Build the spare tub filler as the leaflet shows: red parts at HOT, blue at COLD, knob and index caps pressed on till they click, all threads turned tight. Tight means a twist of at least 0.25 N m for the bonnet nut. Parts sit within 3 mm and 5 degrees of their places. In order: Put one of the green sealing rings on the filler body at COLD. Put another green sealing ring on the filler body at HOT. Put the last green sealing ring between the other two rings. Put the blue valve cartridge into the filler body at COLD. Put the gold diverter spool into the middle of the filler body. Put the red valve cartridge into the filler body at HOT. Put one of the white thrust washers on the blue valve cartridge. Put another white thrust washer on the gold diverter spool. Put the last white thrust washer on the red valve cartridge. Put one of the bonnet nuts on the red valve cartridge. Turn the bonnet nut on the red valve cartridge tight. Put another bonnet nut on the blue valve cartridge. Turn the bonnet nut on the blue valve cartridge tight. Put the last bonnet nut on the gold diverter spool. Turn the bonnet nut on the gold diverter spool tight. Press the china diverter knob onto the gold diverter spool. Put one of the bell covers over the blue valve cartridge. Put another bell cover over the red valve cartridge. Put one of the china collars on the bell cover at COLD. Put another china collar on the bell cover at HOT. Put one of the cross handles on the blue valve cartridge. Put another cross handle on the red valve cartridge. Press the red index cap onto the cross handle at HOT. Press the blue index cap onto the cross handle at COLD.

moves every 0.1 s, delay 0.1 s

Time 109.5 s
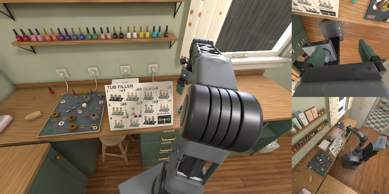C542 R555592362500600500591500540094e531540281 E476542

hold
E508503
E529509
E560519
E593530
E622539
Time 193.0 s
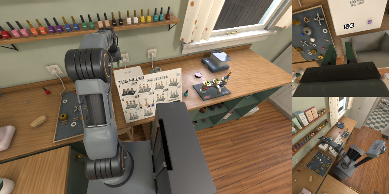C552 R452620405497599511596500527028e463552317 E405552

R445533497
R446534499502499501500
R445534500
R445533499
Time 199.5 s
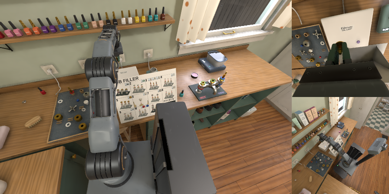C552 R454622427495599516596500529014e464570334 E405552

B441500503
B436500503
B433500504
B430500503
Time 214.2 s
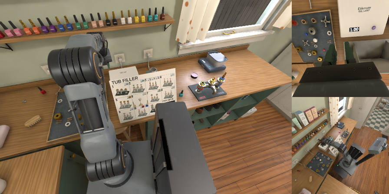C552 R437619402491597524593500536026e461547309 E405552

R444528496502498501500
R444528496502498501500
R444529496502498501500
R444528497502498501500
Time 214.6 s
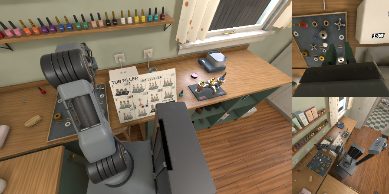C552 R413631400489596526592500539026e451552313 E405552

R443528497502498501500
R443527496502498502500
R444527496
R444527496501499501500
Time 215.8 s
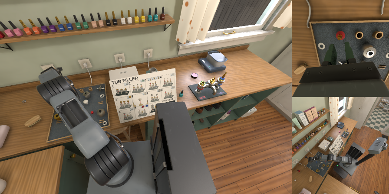C552 R359662396486594530590500543026e420585323 E405552

hold
hold
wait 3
R497503508
R494507515
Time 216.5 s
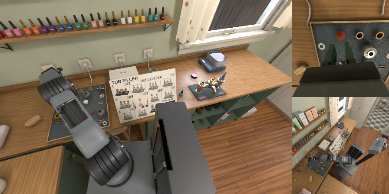C552 R359663396486594530590500543026e420585323 E405552

R494514515
R496517509
R498518504
R499517502
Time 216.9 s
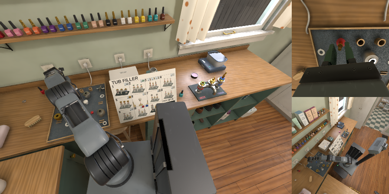C552 R357668402486594530590500543026e418596326 E405552

R500516500
R500513499
R500508499
hold
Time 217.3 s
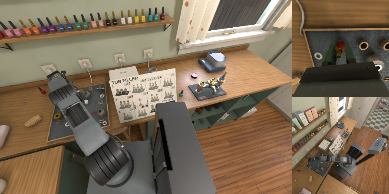C552 R357674402486594530590500543026e417600327 E405552

hold
R500500500500500499474
hold
hold
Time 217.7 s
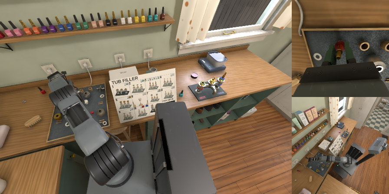C552 R357675402486594530590500543026e417601327 E405552

R500499500
hold
hold
hold
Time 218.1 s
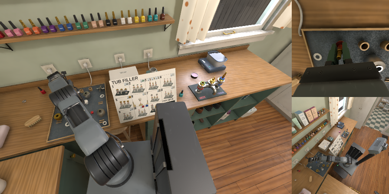C552 R357675402486594530590499543015e417601327 E405552

hold
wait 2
R500490500
R502480500
R515472500500504500500
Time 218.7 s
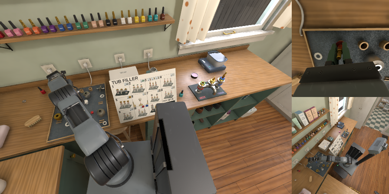C552 R357674402486594530590499543014e417601327 E405552

R530469501500508500500
R543464501500511500500
R550463501500513500500
R553464500500514500500
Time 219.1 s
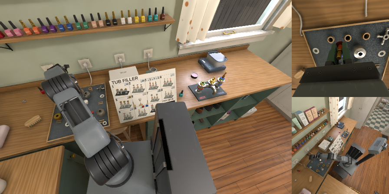C552 R370659402490594532595500532014e423583325 E405552

R554464501499514500500
R554463501499514499500
R554463501499514499500
R554463501500515499500
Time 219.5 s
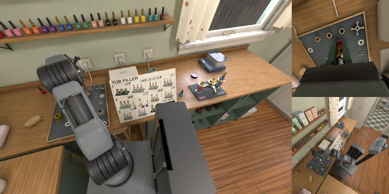C552 R393643402496594533599500512014e435565320 E405552

R554464500500515499500
R554463501500514500500
R554463501500514500500
R555464501500514499500
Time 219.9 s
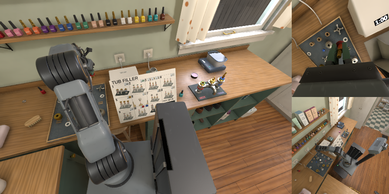C552 R416628402503594533600500491014e447554314 E405552

R555465500499514499500
R556467499499513500500
R557469499500512500500
R558472498500510499500
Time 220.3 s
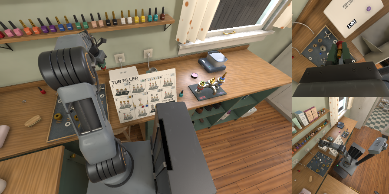C552 R439613402510594531596500472014e457547308 E405552

R560475496500509499500
R561479495500508500500
R562483494500507500500
R562487494500505499500
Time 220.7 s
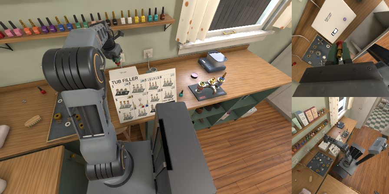C552 R465604400513594530592500460014e465543302 E405552

R563490493500503499500
R563492491500502500500
R563495490
R562497490
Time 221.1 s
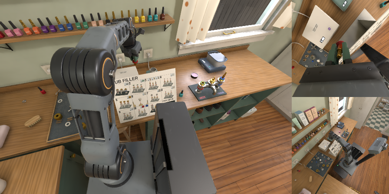C552 R491600396515594530590500456014e472541298 E405552

R559498491
R551498492
R541498494
R528499496
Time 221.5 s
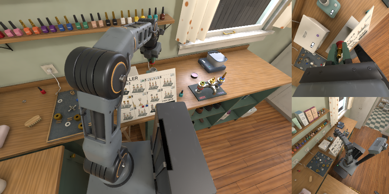C552 R515599392514594530590500456014e479542298 E405552

R518499497
R509499498
hold
hold
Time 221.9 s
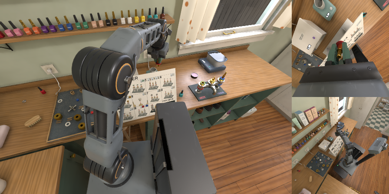C552 R522598391515594530590500456014e481542299 E405552

hold
hold
B499500500
B492500500
B478500501
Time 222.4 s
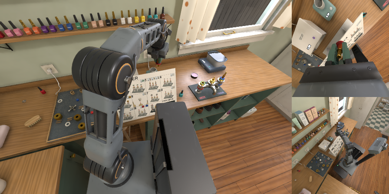C552 R522599391515594530590500456014e481542299 E405552

B463500502
B451500502
B444500502
B442500503
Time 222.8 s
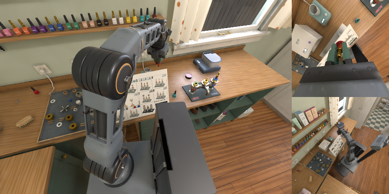C552 R522599391515594530590500456014e482542299 E405552

B445500503
B451500503
B463500502
B477500501
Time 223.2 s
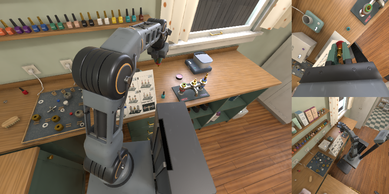C552 R522599391515594530590500456014e481542298 E405552

hold
hold
hold
hold
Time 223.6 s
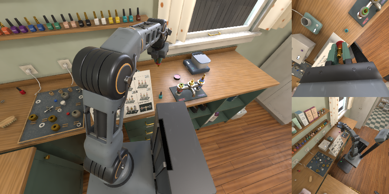C552 R522599391515594530590500456014e482542299 E405552

hold
hold
R505506500500503500500
R513514501500506500500
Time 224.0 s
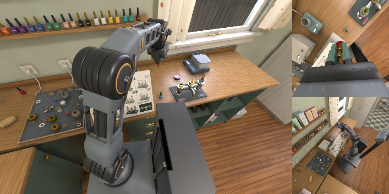C552 R522599391515594530590500456014e482542299 E405552

R523524502500511500500
R531532502500515500500
R537539503500517500500
R541543504500517499500
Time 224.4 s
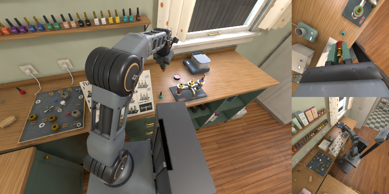C552 R533610392520594526580500440014e485545303 E405552

R542545505500517499500
R541545506500518499500
R539544507501518500500
R537542508501517500500
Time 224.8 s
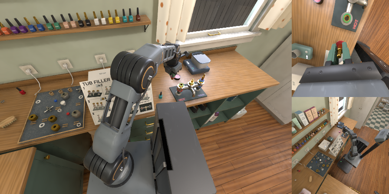C552 R548627394525595520565499424014e494554313 E405552

R531536507500514499500
R523529506500512499500
R515519505500508499500
R510512503500505500500
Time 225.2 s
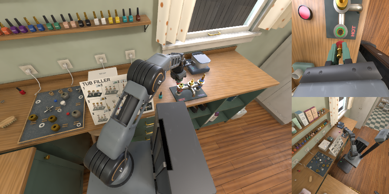C552 R562644397530594514545499411014e503567322 E405552

R505505501
R501501500501501500500
hold
hold
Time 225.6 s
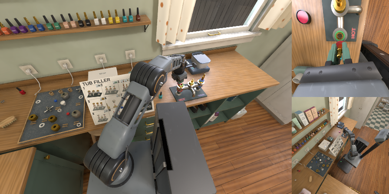C552 R564646397530594514542500409014e505570324 E405552

R500500500
hold
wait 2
R506499503
R512499506
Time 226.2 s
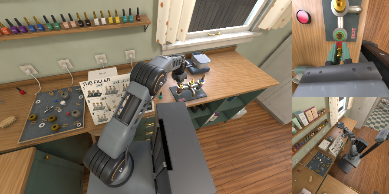C552 R564646397530594514543500409014e505570324 E405552

R514500506
R512501505
R507503503
R502505502
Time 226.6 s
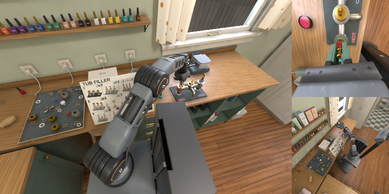C552 R570647400530594514543500409014e508575326 E405552

R500505501
R499505500
hold
hold
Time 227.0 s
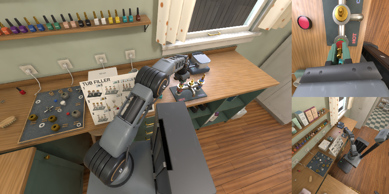C552 R570649400530594514542500409014e508576327 E405552

hold
R500503500
R500507500
R500509500
R500508499
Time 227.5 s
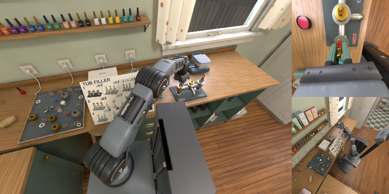C552 R570651400530594514542500409014e508577327 E405552

hold
R500501500
R500501500499500500500
hold
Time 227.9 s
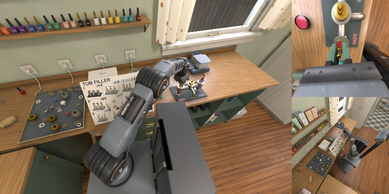C552 R570652400530594514542500409014e509578327 E405552

hold
R500502500500500500511
hold
hold
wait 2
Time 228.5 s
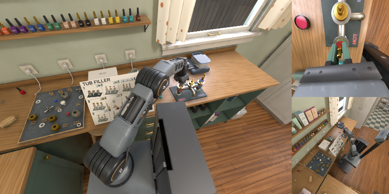C552 R570652400531594514542499409014e509578327 E405552

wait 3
R500499500
hold
hold
R500489500
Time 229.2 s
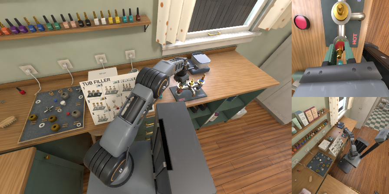C552 R570653400531594513542499409025e509578327 E405552

R500478500
R500465500
R498459498500500500521
R487456493500498501500
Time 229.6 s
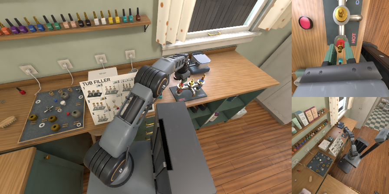C552 R570644400531594513543499409025e508575326 E405552

R473460485499495501500
R459468477498492502500
R449475471498491502500
R444480468499490503500
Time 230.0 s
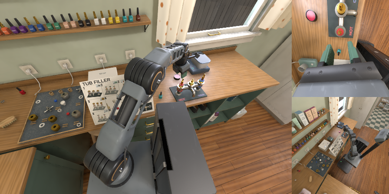C552 R560628394528595515549499413045e500560318 E405552

R441482467498489503500
R441485468498489503500
R440487469498490503500
R439489470497490503500
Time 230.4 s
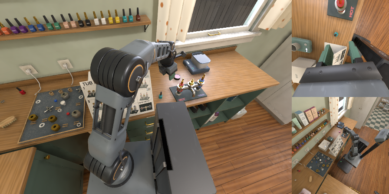C552 R535619381523596517561499421046e486544301 E405552

R438492471497490502500
R437495472497489502500
R436497473498489503500
R436499475498490503500
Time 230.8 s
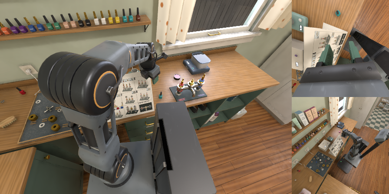C552 R512616370519597517571499430046e474537285 E405552

R435502476497491502500
R435504477497490502500
R434506478497490502500
R435507479498490502500
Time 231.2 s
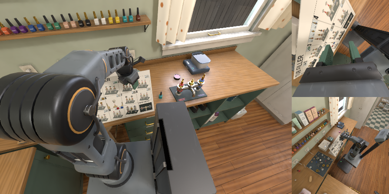C552 R482616358513598517582499443046e470536271 E405552

R434507479498491502500
R434508479497491502500
R435509480497490502500
R435511482497490502500
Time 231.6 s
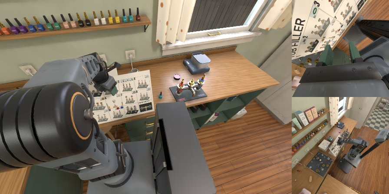C552 R454618350510598515589498454046e470536267 E405552

R434513483497490502500
R433516485497490502500
R434519486497490502500
R435522487497490502500
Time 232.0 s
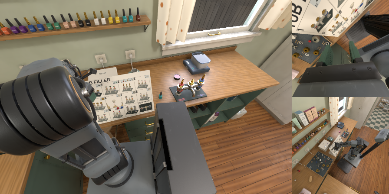C552 R426624343506599513595498468046e467536274 E405552

R435524489497490502500
R436526491497490502500
R437529493497489501500
R437531494498489501500
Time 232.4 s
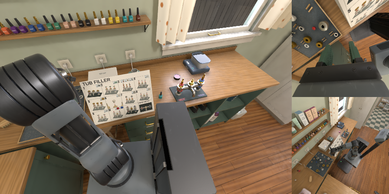C552 R400633338503600509598498482046e452539285 E405552

R438532495498490501500
R438533495497490501500
R439533496497490501500
R439534496497490501500
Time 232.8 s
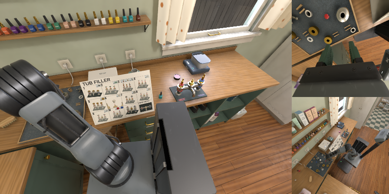C552 R374646336502600506600498497046e432550294 E405552

R439534495497490501500
R440534495498490501500
R443534496498490501500
R452532496498492501500
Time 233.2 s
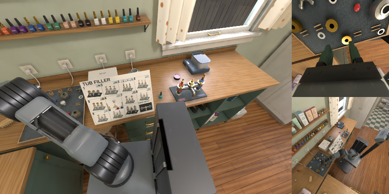C552 R351658335502600502600498510046e413568299 E405552

R463530497498493501500
R476525498
R488519499500498501500
R495510500
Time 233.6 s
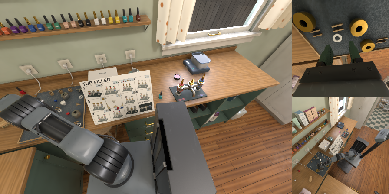C552 R332672333501600499598499521046e402588301 E405552

hold
R500501500500500500500
hold
hold
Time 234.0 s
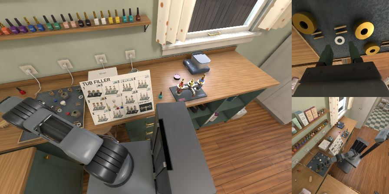C552 R331674333501600500598499522046e401591301 E405552

hold
hold
R499507500
R499514500
R499518500
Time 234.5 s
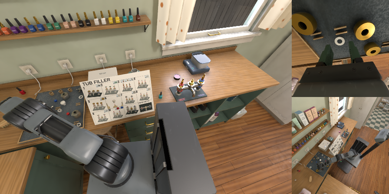C552 R331676333501600500598499522046e401592301 E405552

R498518500
R499516500
R500512499
R500505500
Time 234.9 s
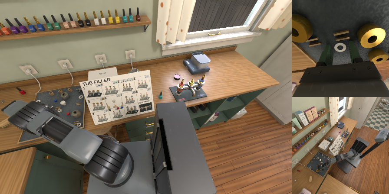C552 R331684333501600500598499522046e400597301 E405552

R500502500
R500501500500500500482
hold
hold
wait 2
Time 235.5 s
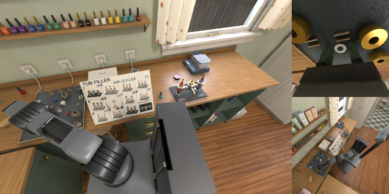C552 R330684333500600500598500522046e400598301 E405552

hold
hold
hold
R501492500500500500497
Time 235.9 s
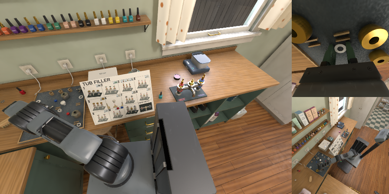C552 R330684333500600500598500522030e400598301 E405552

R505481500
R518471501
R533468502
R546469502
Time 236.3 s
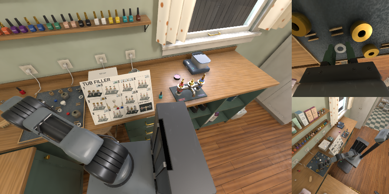C552 R334678333500600500598500522031e402589301 E405552

R554471502
R558472502500499499500
R559472502
R559472502
